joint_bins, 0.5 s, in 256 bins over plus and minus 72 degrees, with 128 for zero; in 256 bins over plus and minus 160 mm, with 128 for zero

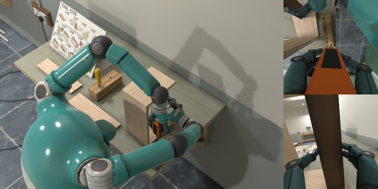R joints 90 23 -123 51 49 75 142, 496 94 151, -24 97 3, 97 24 -8, 53, tips 0 -36 145, 12 33 146, -12 35 146. L joints 142 20 -112 87 -37 64 -10, 364 -103 253, 0 1 -100, 17 -99 -1, 35, tips 0 26 145, 12 -26 146, -12 -26 146. Torso joints 487. Base. Camera -169 -907 1605, 32 57 -76, 85 -52 -3

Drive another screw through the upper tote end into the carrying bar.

129 129 128 129 128 128 128 78 128 128 128 128 128 128 128 128 128 126 122 121 134 127 113 140 41 128 128 128 128 128 128 128 128 128 127 128 128 128
